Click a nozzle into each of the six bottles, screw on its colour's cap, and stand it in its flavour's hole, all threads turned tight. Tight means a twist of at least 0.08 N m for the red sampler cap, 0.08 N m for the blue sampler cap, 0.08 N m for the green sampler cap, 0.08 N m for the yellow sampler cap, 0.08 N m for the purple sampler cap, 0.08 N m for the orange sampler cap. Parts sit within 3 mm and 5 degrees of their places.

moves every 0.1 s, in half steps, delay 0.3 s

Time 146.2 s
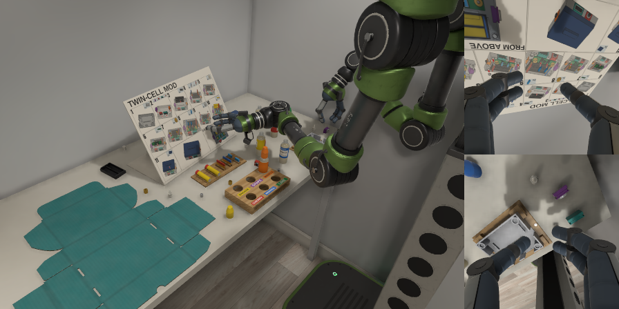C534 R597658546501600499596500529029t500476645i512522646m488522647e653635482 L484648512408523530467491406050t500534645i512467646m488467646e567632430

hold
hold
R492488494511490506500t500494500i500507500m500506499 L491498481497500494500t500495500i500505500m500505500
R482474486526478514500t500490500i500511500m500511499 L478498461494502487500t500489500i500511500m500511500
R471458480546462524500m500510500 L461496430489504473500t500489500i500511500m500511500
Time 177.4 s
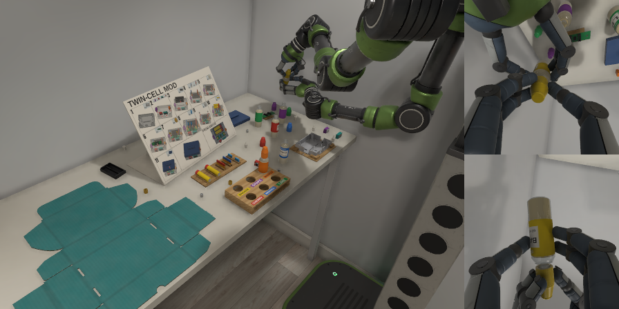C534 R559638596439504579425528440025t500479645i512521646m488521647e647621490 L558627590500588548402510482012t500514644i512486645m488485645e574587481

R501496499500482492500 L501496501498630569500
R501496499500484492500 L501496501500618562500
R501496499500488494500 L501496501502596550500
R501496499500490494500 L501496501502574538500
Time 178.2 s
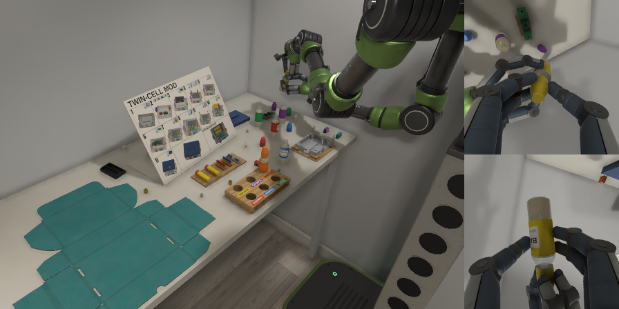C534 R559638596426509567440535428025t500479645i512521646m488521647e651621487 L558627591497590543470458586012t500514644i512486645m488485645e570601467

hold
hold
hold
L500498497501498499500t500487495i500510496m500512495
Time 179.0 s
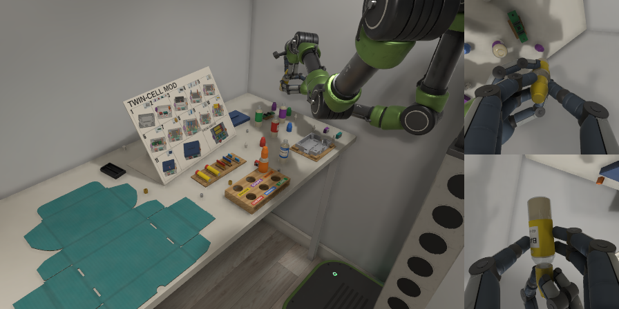C534 R559638596425510566441535428025t500479645i512521646m488521647e651621487 L558627591497590544481456588012t500514644i512486645m488485646e569601466

R499498496500506503500 L502500493508412458500t500504500i500496500m500496500
R499498496498508504500 L502498493508390447500t500507500i500494500m500494500
R499498496500510506500 L502498493510374440500t500507500m500496500
R500498497500510506500 L499494496510364434500t500506500
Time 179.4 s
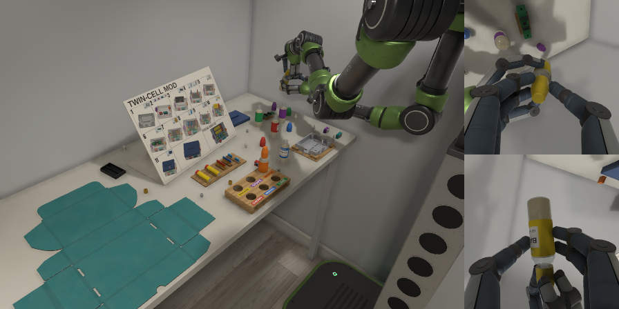C534 R559638596426509567439535429025t500479645i512521646m488521647e651621487 L559627591498590545458459581019t500518645i512483646m488482646e571601466

R500498497500512506500 L499494496511360431500t500502501i500498501m500499501
R499498496500510506500 L499494496509358430500
R499498496500512506500 L500496494508358428500t500499500
R499498496500510506500 L500496494507358427500
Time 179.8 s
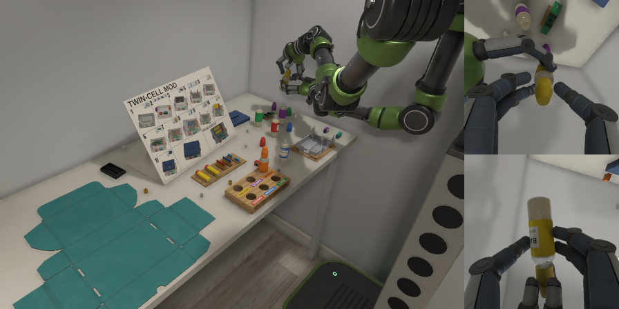C534 R559638596430508571435533432025t500479645i512521646m488521647e650621488 L559628590497589546409479535031t500526645i512478646m488477646e575597471

R499498496500510506500 L500496494505360428500
R499498496500510506500 L500496494504360427500
R499498496500512506500 L502496493504360427500
R499498496500512506500 L502496493505360425500
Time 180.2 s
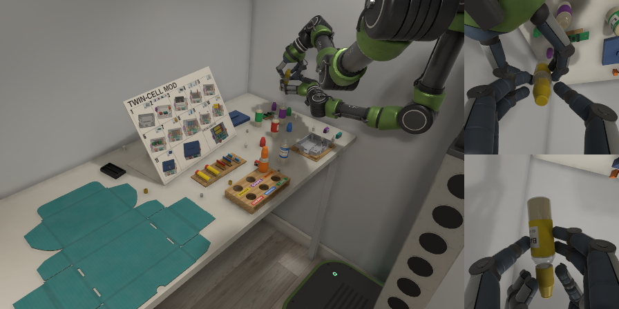C534 R559638596434506575430531435025t500479645i512521646m488521647e649621489 L559628590497588548409517462031t500525645i512477647m488477647e576585482

R499498496500510506500 L502496493505360425500
R499498496500510506500 L500496494505362425500
R499498496500510506500 L502496496505362425500
R499498496500512506500 L500494497507362424500
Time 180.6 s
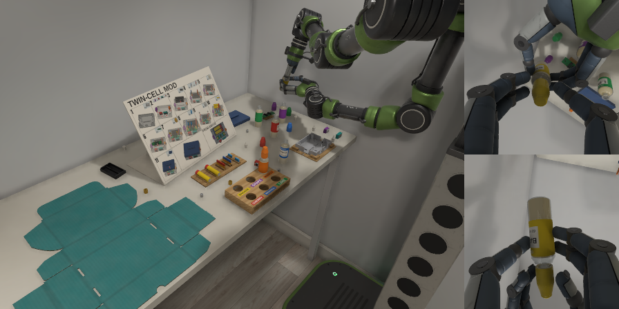C534 R559638596438504578425528440025t500479645i512521646m488521647e648621490 L560628590495588548469544416031t500525645i512477647m488477647e572572491

R499498496500512506500 L500496497507362424500
R500498497500512506500 L500496497508360423500
R499498496500510506500 L500496497508360423500
R499496496500510506500 L500496497508362423500
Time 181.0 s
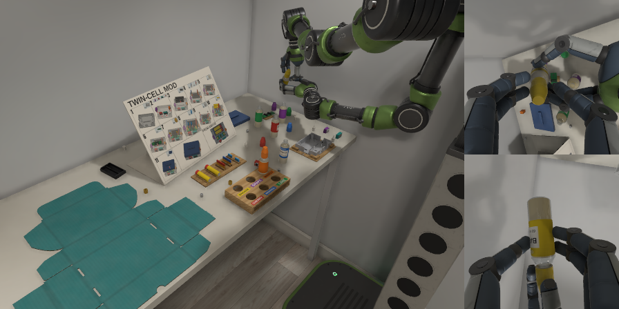C534 R559638596442503582421526444025t500479645i512521646m488521647e646621491 L560627590495588547550544425031t500525645i512477647m488477647e565571491

R499498496500510506500 L500496497508362423500
R500498497500510506500 L500496497508362423500
R500498497500512506500 L500498497508362423500
R499498496500512506500 L499496496510362424500
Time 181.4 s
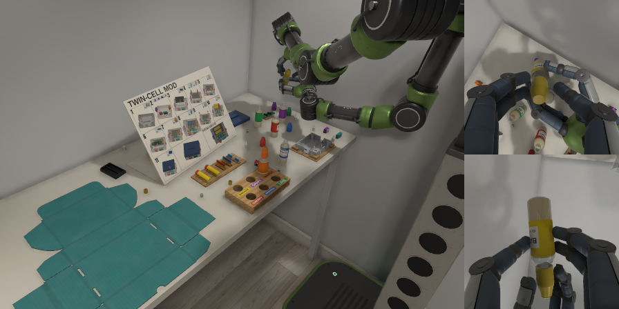C534 R559638596447501585418523448025t500479645i512521646m488521647e644621492 L559627591494588547598515484031t500525645i512477647m488477647e561582484

R499496496500512506500 L499498496510362424500
R499498496500510506500 L499496496509370430500
R500498497500508506500 L502496496510382437500
R499498499501506504500 L503494497510404448500
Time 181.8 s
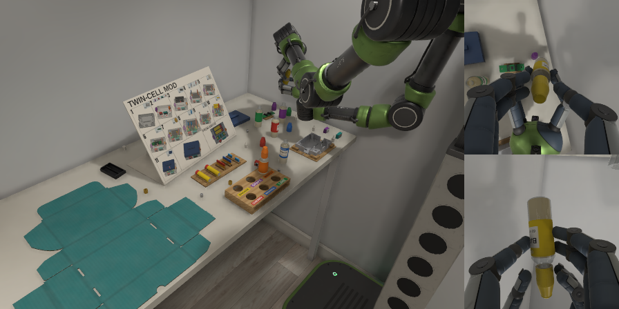C534 R559638596452500588414520453025t500479645i512521646m488521647e642621493 L559627591495589546581477554031t500525645i512477647m488477647e562595473

R499498499500506503500 L503494500508426461500
L503494500507454475500
hold
hold
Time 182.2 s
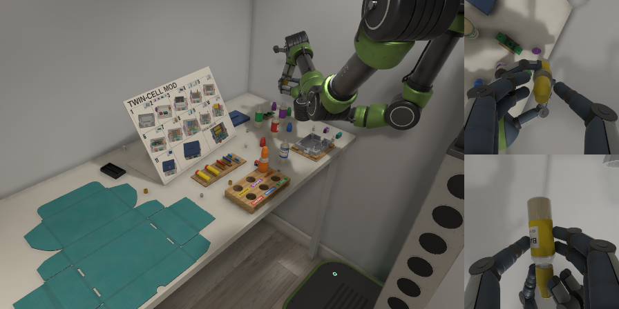C534 R559638596456499590411518457025t500479645i512521646m488521647e640620494 L559627590495589546525457587031t500525645i512477647m488477647e567602466

L502500496500496497500
hold
hold
L500498497
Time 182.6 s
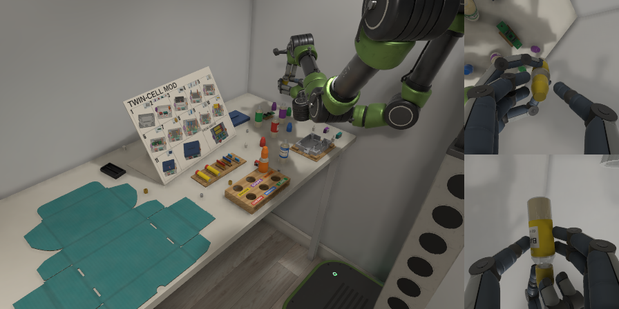C534 R559639596458499591411518458025t500479645i512521646m488521647e639620495 L559626591495588547508453588031t500525645i512477647m488477647e568602464

hold
hold
hold
R500496494
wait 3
L499496496501502501500t500497500i500504500m500504500
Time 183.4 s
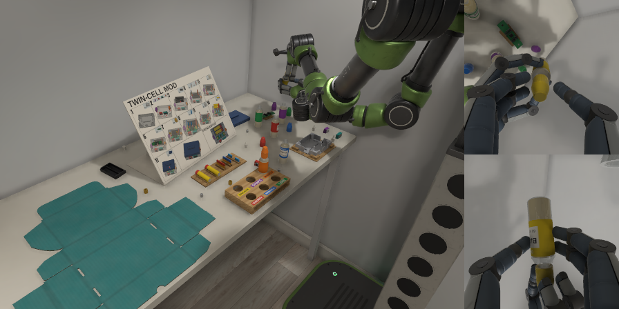C534 R559638596458499591411518458025t500479645i512521646m488521647e639620495 L559627591496588547507453588031t500525645i512477647m488477647e568602464

Rt500519493i500485495m500484495 L496496496500504503500t500490500i500505500m500506500
Rt500520492i500484494 Li500505500
Rm500483495 L497496494500504503500t500495500i500505500m500506500
L499498496500504503500t500497500i500505500m500505500
L500498497500508503500t500496499i500503499m500503499
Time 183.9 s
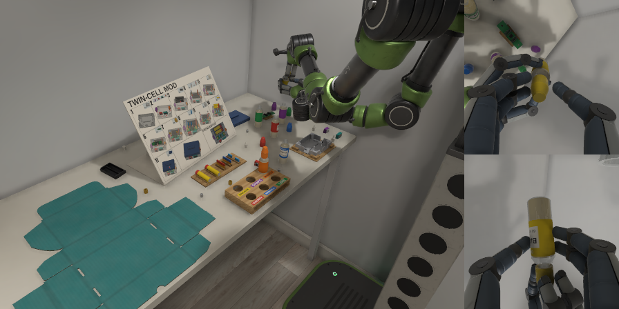C534 R559638595458499591411518458025t500479645i512521646m488521647e639620495 L559626591496588547508453588025t500522645i512479647m488479647e568602464

R500498497500498500500 L500498497500518508500t500490496i500506497m500507497
R500498497501496499500 L500498497498534518500t500485493i500509496m500510495
R501498499501494499500 L502498496497560532500
R501498499502494496500 L503498497496586547500i500510497m500511496
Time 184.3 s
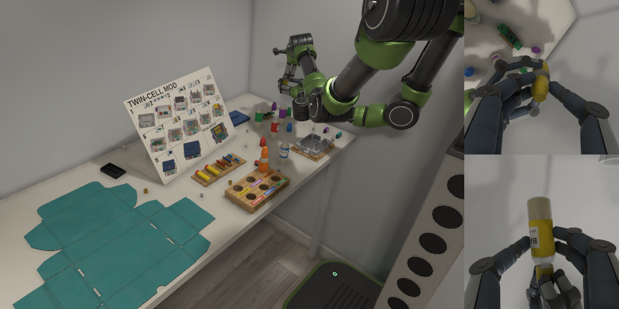C534 R559638595458499591411518458025t500479645i512521645m488521647e639620495 L558626591496588547511454588016t500517646i512484647m488483647e568602464

R501496499502492496500 L503496497494610559500t500486494i500511496m500512496
R501496499500490494500 L503496497495626566500t500484493i500513495m500514495
R501496499500490494500 L503496497494636570500t500482492i500514494m500516494
R501496499500488494500 L504496496494642570500t500481491i500515494
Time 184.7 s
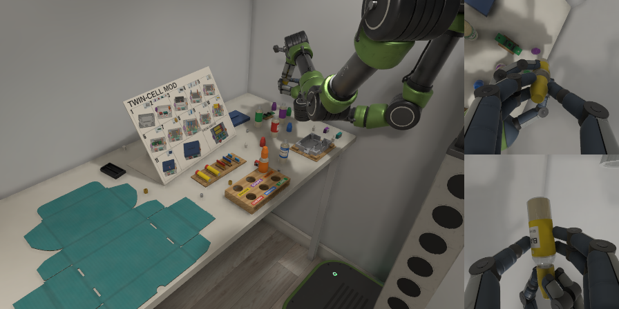C534 R559638595455499589412519456025t500480645i512521646m488522647e640620494 L559627590495589546539459583013t500514644i512485646m488484646e566601466

R501498499500490494500 L504496496492642572500
R501498499500488494500 L503496494492642572500i500514495
R501496499500488494500 L503496494492642572500
R503496497500488494500m500482493 L503496492491640573500t500487495i500510497m500512496
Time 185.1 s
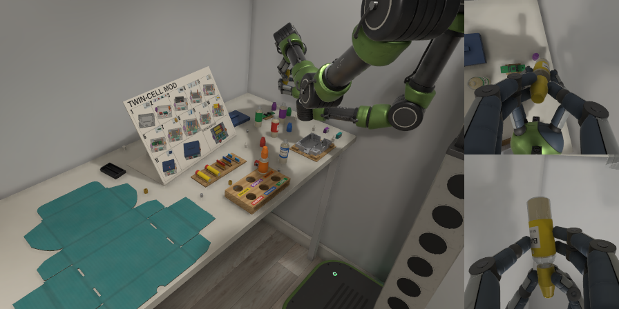C534 R559638595451500587415521452025t500480645i512521646m488522647e642621493 L559627591494588547592487538012t500514644i512485646m488484646e562594474

R503498497500490494500 L503496492491640573500m500511496
R503498497502490496500 L503498492491640573500m500512496
R500498497502490496500 L502498493489640574500t500487495i500510496
R500498497502488496500 L500498492489640574500t500486494
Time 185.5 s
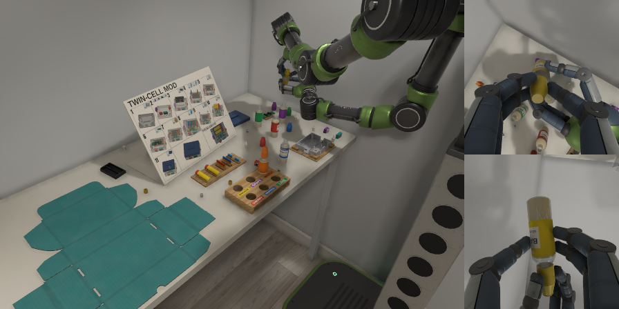C534 R559638596446502584419524447025t500479645i512521646m488522647e644621492 L559627591494588548590525465012t500514644i512485646m488484646e561581485

R500496497500488494500 L500496492489638574500t500484493i500512495m500514495
R503498497500488494500 L499496493489638574500t500482492i500513495m500516494
R503496497502488493500 L499496496492638575500t500481491i500514494
R501498499502490493500 L499496496492640575500
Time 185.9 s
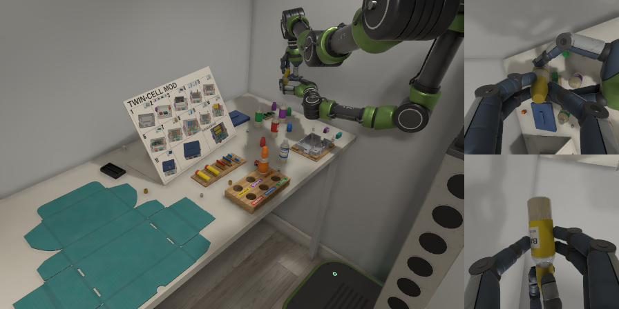C534 R559638596441503581422526443025t500479645i512521645m488521647e646621491 L559627590495588548529547417013t500514644i512485646m488484646e565570492

R501498499502490493500 L499496496493640576500
R500498497502490493500 L497496497492640577500
R500498497500488494500 L497496497495640578500
R500498497500488494500 L499496499495640578500
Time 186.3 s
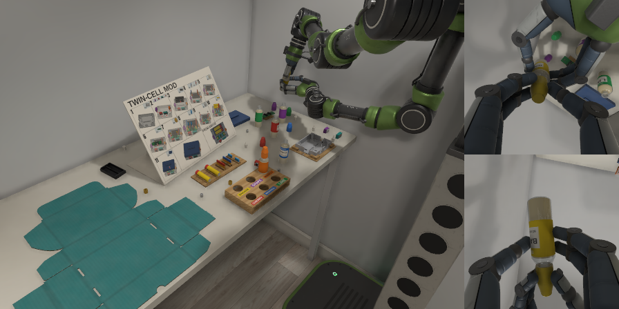C534 R559638596436505577427529438025t500479645i512521645m488521647e648621490 L559627590496588548450539423012t500514644i512486646m488484646e572574490

R501498499500490494500 L499496499495640578500
R501498499502490493500 L500494500496640576500
R500496500503490494500 L500494500496640576500
R500496500503490494500 L500494500498638575500
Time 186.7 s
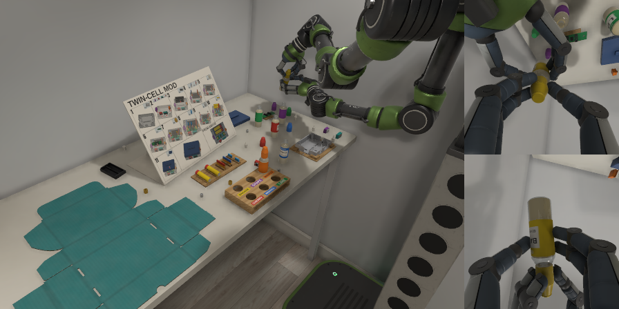C534 R559638596432507573432531434025t500479645i512521645m488521647e649621489 L558627590497588546402507481012t500514644i512486646m488484646e575586481

R500496500502490496500 L500494500498630569500
R499498499500490494500 L500494500500618562500
L500492500502596550500
R501498499500494497500 L500492500502574538500
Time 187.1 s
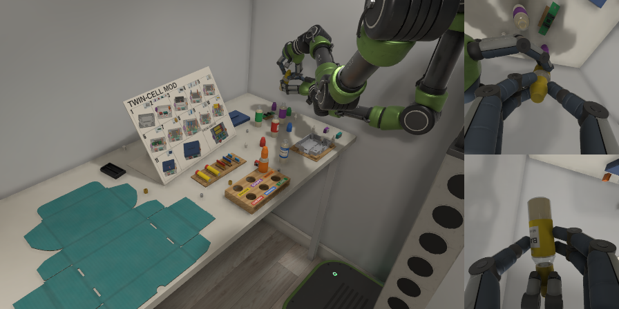C534 R559638596429508570436534431025t500479645i512521645m488521647e650621488 L558627590496589545419471551012t500514644i512486646m488484646e574597471

R500498497t500517494i500482493m500481493 L501492499503546524500
L500492500504526513500
hold
Lt500483492i500518493
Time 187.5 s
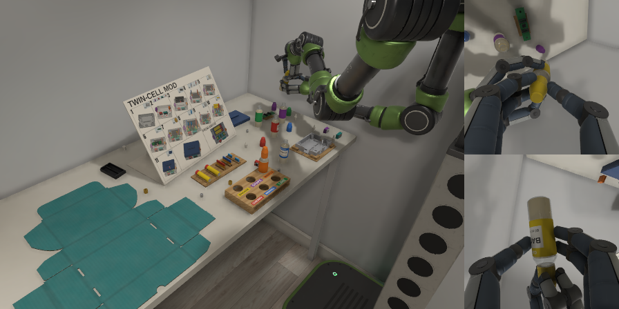C534 R559638596426509567440535428024t500481644i512523646m488522647e651621487 L558627591495589545469456584011t500513644i512485646m488485646e571602465

hold
hold
Rt500513496i500486495m500485495 L500496497501502501500
R502498496499500501500t500504499i500495499m500495499
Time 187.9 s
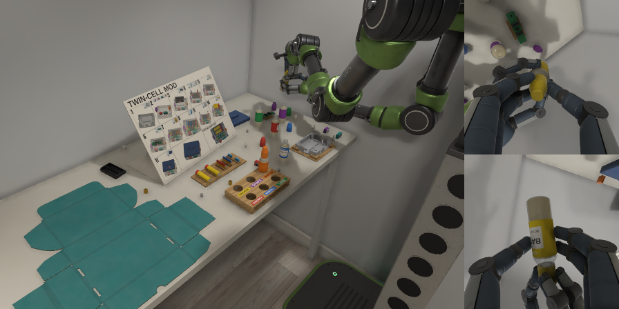C534 R559638596426510566440535428025t500481644i512523646m488522647e651621487 L558627591495588547481453586011t500513644i512483646m488486646e570602465

Rt500499500i500501500m500501500 L500496497501504501500
R506498492497500503500t500498500i500502500m500502500
R531494469t500497500i500503500m500503500
R562490444500498500500t500496500i500504500m500504499 L499496493500500500500t500486494i500516494m500511495
R588486421501498499500t500489500i500508500m500510499 L493492474499496499500t500489496i500513495m500509496
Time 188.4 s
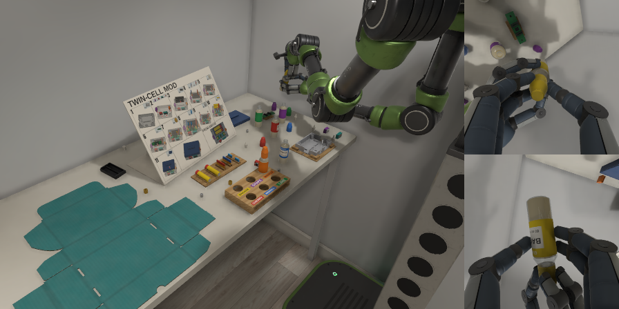C534 R559638596426510566440534428027t500480644i512524646m488523648e651621487 L558627591495588547482453587011t500513644i512483646m488486646e570602465

R593484416503498497500t500490501m500508499 L484486450499492499500
R571486433m500505500 L470480416497488497500
R542490460504500499500t500497501m500501500 L457474390495482494500m500508497
L446470368492478494500
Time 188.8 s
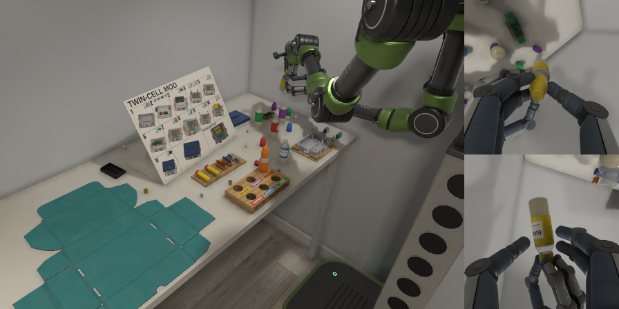C534 R566637590425510566440534427037t500474644i512528646m488528647e658620481 L558627591496588547483453587011t500513644i512483646m488486646e570603464

R500498497t500499500 L441470354489472491500t500486494i500514495m500510496
R484500512 L438472345486468491500t500484493i500516494m500511495
R467500529 L437476338485464489500t500482492i500518493m500513494
R447500548 L438480335485460489500
